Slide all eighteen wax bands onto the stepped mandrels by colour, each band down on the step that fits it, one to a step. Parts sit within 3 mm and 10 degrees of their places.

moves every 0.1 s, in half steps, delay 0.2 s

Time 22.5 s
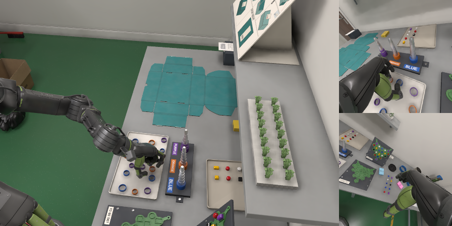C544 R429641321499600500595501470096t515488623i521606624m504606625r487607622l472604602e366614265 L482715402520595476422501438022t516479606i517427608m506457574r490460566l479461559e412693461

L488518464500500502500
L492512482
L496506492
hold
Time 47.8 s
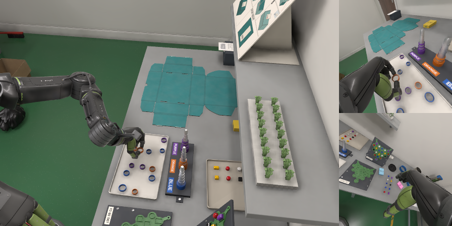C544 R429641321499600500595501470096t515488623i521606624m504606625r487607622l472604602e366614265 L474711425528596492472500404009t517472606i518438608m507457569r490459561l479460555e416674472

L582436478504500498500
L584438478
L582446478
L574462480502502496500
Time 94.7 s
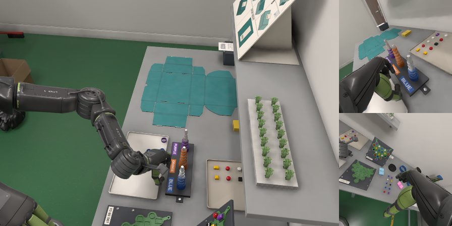C544 R429641320499600500595501470096t515488623i521606624m504606625r487607622l472604602e366614265 L493712402531595497461510409022t516480607i517430608m507456571r491460563l479461557e429670446

L436512516496536504500r499500502l501500502e468494574
L436512516496536506500
L436510514496536506500
L438512512496534506500
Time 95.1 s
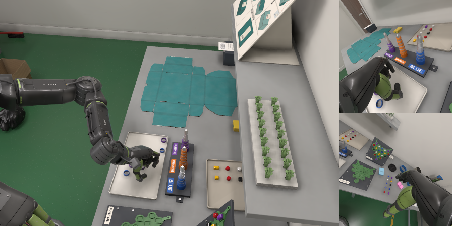C544 R429641320499600500595501470096t515488623i521606624m504606625r487607622l472604602e366614265 L479716405525596486438505422021t516478607i517428608m507456574r490460565l479461559e422671463

L442512510498530504500
L446512510498522504500
L462512508498512502500
L478512504
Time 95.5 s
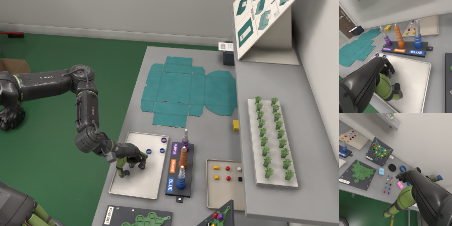C544 R429641321499600500595501470096t515488623i521606624m504606625r487607622l472604602e366614265 L466719408517596478420501440021t517478607i517428608m507456574r490460566l479461560e414669477

L490508500
L496502500
hold
hold
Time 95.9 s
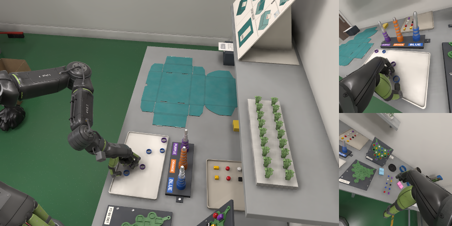C544 R429641321499600500595501470096t515488623i521606624m504606625r487607622l472604602e366614265 L460722409515596477417499445021t516478607i517428608m507456574r490460566l479461560e411670480

hold
L500504500t501495500i501506500
L500510500
L498510500i500506500
L498504500i500506500
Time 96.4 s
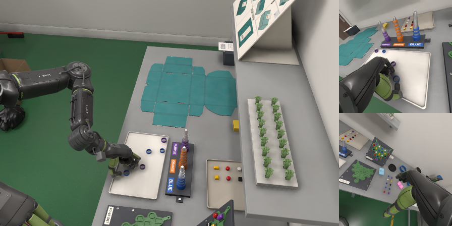C544 R429641321499600500595501470096t515488623i521606624m504606625r487607622l472604602e366614265 L460722409515596477417499445020t517477607i517429608m507456574r490460566l479461560e411670480

Lt500499500i500506500
Lt500498500i501506500
Lt500497500i501506500
Lt500499499i500501499
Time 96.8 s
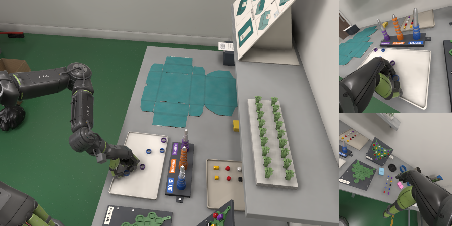C544 R429641321499600500595501470096t515488623i521606624m504606625r487607622l472604602e366614265 L460724409515596477417499445011t517473607i518437608m507456574r490460566l479461560e411670480

Lt500498499i500502498m500500499r500500499l500500499
Lm500500497r500500497l500500498
Lt500497499i501504498l500500497
Lm500500497r500500497
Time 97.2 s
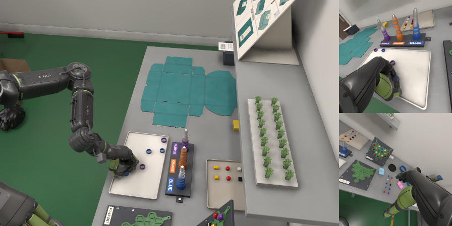C544 R429641321499600500595501470096t515488623i521606624m504606625r487607622l472604602e366614265 L460724409515596477417499445009t517472607i518439608m507456574r490460566l479461559e411670480

L500492498
L504484498m500500498r500499498l500499498
L516470494e512486492
L532458490500496500500e520484484
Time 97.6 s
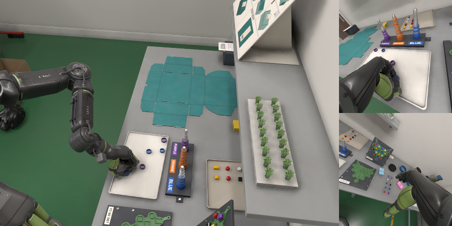C544 R429641321499600500595501470096t515488623i521606624m504606625r487607622l472604602e366614265 L460724409515596477417499445008t518471607i518439608m507456570r490460562l479461557e411670480

L552446484502484500500e536490460
L568440480502472500500e548492442
L572438478502466498500e552490430
L572436478502464498500e550488424
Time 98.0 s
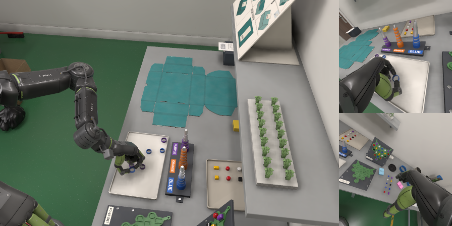C544 R429641321499600500595501470096t515488623i521606624m504606625r487607622l472604602e366614265 L468715407516596478420500440008t518471607i518439608m507456569r490459561l478460555e415668476

L572436478502464498500e548480418
L572438478502462498500e544474412
L574444476502464498500e540472404
L576452476504466498500e532470402
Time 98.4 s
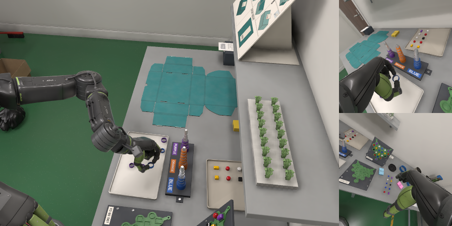C544 R429641320499600500595501470096t515488623i521606624m504606625r487607622l472604602e366614265 L485702403522596484439501421008t518471607i518439608m507456569r490459561l478460555e426665459

L568468480502474498500e522472416
L556482484502482496500
L540496492
L524502496
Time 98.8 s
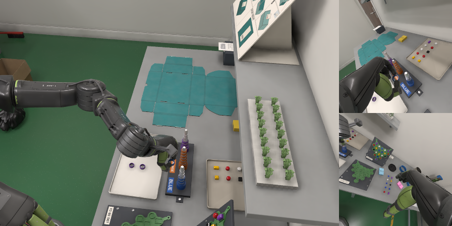C544 R429641320499600500595501470096t515488623i521606624m504606625r487607622l472604602e366614265 L501692398525597492460503409008t518471607i518439608m507456569r490459561l478460555e433658440

L512502500
L504500500
hold
hold
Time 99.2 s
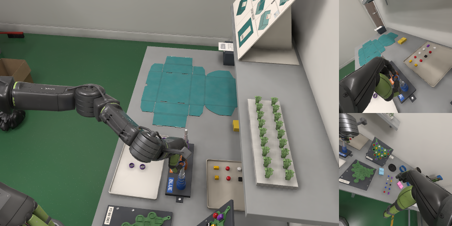C544 R429641320499600500595501470096t515488623i521606624m504606625r487607622l472604602e366614265 L508692396526596494463504407008t518471607i518439608m507456569r490459561l478460555e434657433

L498506500
L498514502
L498526502
L498534502
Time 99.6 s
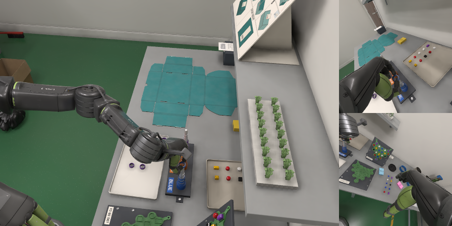C544 R429641320499600500595501470096t515488623i521606624m504606625r487607622l472604602e366614265 L508693396527596494463504407008t518471607i518439608m507456569r490459561l478460555e434657432

L498538500
L498536500
L498528500
L498518500
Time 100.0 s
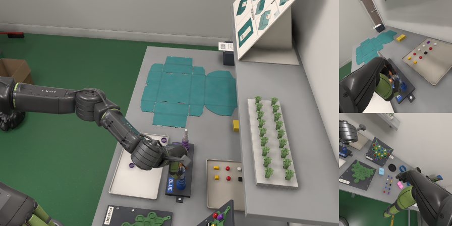C544 R429641320499600500595501470096t515488623i521606624m504606625r487607622l472604602e366614265 L508701396527596494463504407008t518471607i518439609m507456569r490459561l478460555e434661432

L498512500
L498506500
hold
hold
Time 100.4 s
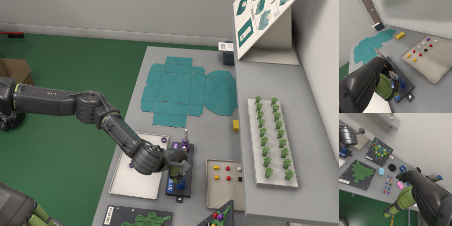C544 R429641320499600500595501470096t515488623i521606624m504606625r487607622l472604602e366614265 L508706396527596494463504407008t518471607i518439609m507456569r490459561l478460555e433663432

hold
L496498500t500499499i500502499
L494498502t500501500i500501500
L484498506t500503500i500498500
L470494514t500505501i500495500
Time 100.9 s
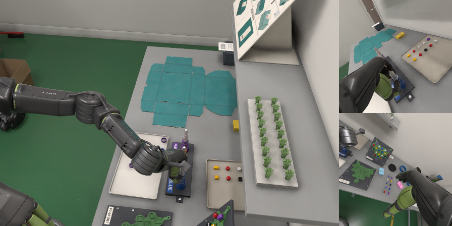C544 R429641320499600500595501470096t515488623i521606624m504606625r487607622l472604602e366614265 L508706396527596494463504407008t518471607i518439609m507456569r490459561l478460555e433664432

L452492532500498500500t499508500i499489499m500500501r500500501l500500501e492502556
L438492550t499504499i499491499m500500503r500500502l500500502
L438504566500496502500i499495499m500500504r500501503
L444518576502494504500r500501503
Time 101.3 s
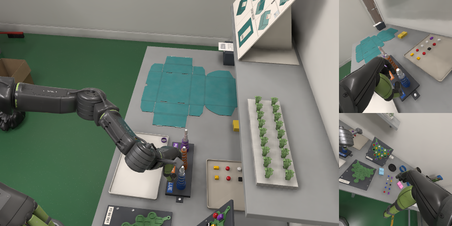C544 R429641320499600500595501470096t515488623i521606624m504606625r487607622l472604602e366614265 L502705400527596494463504407016t518476607i518434608m507456569r490459561l478460555e432665440

L448528578502494504500m499500502r500500502l501500502
L452534578502494504500r500500502
L454538576502492502500m500500501e464508568
L456538570502494502500m500500501l500500501e464504562
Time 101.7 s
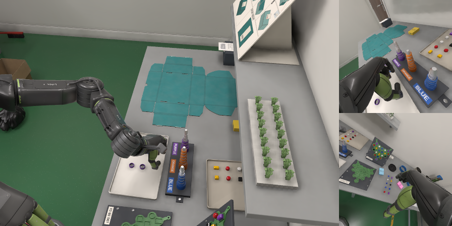C544 R429641321499600500595501470096t515488623i521606624m504606625r487607622l472604602e366614265 L490709416526597495467504406020t517478606i517429607m507456573r490460564l478460557e426668457

L464536556502496502500l500501501e468506548
L472530542500496502500e476506532
L484524524e486504518
L492516510
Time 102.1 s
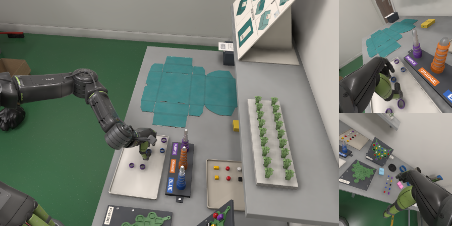C544 R429641321499600500595501470096t515488623i521606624m504606625r487607622l472604602e366614265 L481718431524597498471505405020t517478606i517429607m506457574r490460566l478460559e418669471

L496508502
L496502500
hold
hold
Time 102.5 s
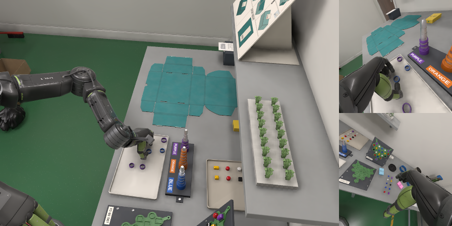C544 R429641321499600500595501470096t515488623i521606624m504606625r487607622l472604602e366614265 L478722434524597497472504404020t517478606i517429607m506456574r490460566l478461559e416670474

hold
L498504500t500495500i500505500
L498510498
L498508498
L500504500i500505500
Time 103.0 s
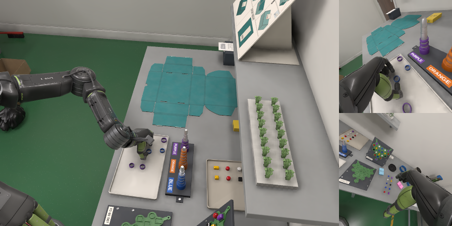C544 R429641321499600500595501470096t515488623i521606624m504606625r487607622l472604602e366614265 L478723434524597497472504404019t517477606i517429607m506456574r490460566l478461559e416671474

Lt500499500
L498498498t500503500i501505500
Li501505500
Li501505500
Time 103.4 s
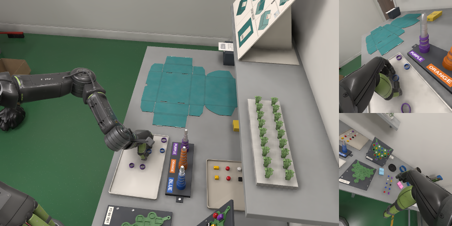C544 R429641321499600500595501470096t515488623i521606624m504606625r487607622l472604602e366614265 L478725434524597498472505404011t517472606i518435608m506457574r490460566l478461559e416671473

Li500505500
Lt500501500i500505500
L498490498i500505500
L500484496i501505500
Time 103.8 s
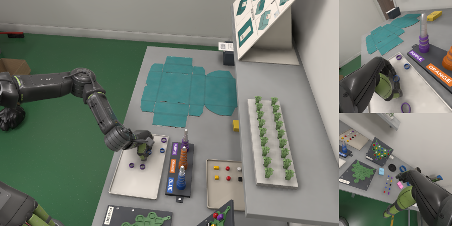C544 R429641321499600500595501470096t515488623i521606624m504606625r487607622l472604602e366614265 L478725434524597498472504404011t517475606i518441608m506457574r490460566l478461559e416671473

L508472488t500498500i500501499
L518460474t500497499i500501498m500500497r500500498l501499498
L532448456t500495499i500502498r500500497
L542440444502500500500t500497499m500500497l501500497
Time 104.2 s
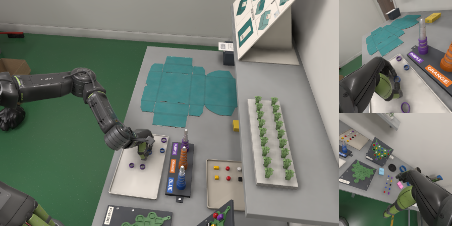C544 R429641321499600500595501470096t515488623i521606624m504606625r487607622l472604602e366614265 L479722433524597497472504404010t517476606i519445609m506457574r490460566l478461559e417671472

L544434438m500500497r500500497l500500498
L544434438r500499498l500500498
L544434438502500498500m500500498r500499498e536466428
L546436438e534460422
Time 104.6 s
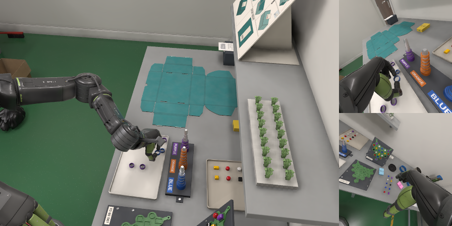C544 R429641320499600500595501470096t515488623i521606624m504606625r487607622l472604602e366614265 L488709422523597498472505404009t517474607i518443608m506456571r490460563l479461556e425668460

L548442436
L546452436
L540468444
L534484454502500498500
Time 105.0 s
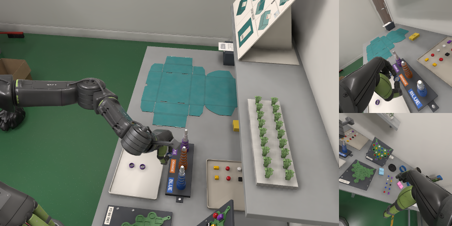C544 R429641320499600500595501470096t515488623i521606624m504606625r487607622l472604602e366614265 L499696408524597499472506404009t517474607i518443608m506456569r490459561l479460555e432660443

L522496470
L512500482
L506502492
hold
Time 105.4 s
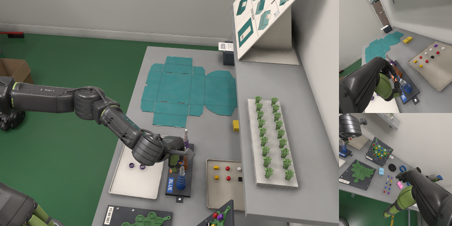C544 R429641320499600500595501470096t515488623i521606624m504606625r487607622l472604602e366614265 L507692398524597500472507404009t517474607i518443608m506456569r490459561l479460555e435656428

hold
L498498500
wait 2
L498504504
L496514508
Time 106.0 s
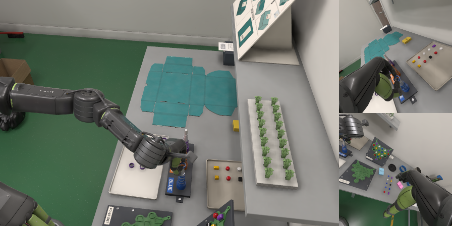C544 R429641320499600500595501470096t515488623i521606624m504606625r487607622l472604602e366614265 L508692397525597500472507404009t517474607i518443608m506456569r490459561l479460555e435656426

L496526508
L498534504
L498532500
L498524498
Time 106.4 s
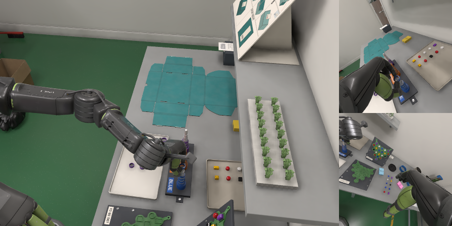C544 R429641320499600500595501470096t515488623i521606624m504606625r487607622l472604602e366614265 L508696398525597500472507404009t517474607i518443608m506456569r490459561l479460555e434658428

L498516500
L496510500
hold
L498498500
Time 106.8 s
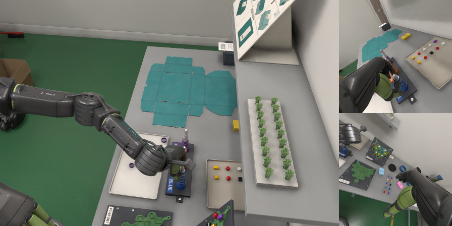C544 R429641320499600500595501470096t515488623i521606624m504606625r487607622l472604602e366614265 L508702398525597500472507404009t517473607i518443608m506456569r490459561l479460555e434661427

hold
hold
L498498500i500502499
L494498502t501500500i500501500
